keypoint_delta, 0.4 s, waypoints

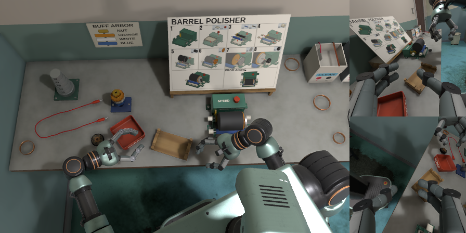R 98 1109 279, -65 74 -16, -50 -26 83, 42, tips 0 -30 145, 12 29 146, -12 29 147. L -145 1099 340, 83 25 49, 42 29 -86, 36, tips 0 27 145, 12 -27 146, -12 -26 147. Base. Camera 1256, -1 93 37, 100 1 0

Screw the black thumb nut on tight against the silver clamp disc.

R526522537582539517546540468t500500500i500501500m500500500 L500500501502501495499499503t500500500i500500500m500500500 B500500500
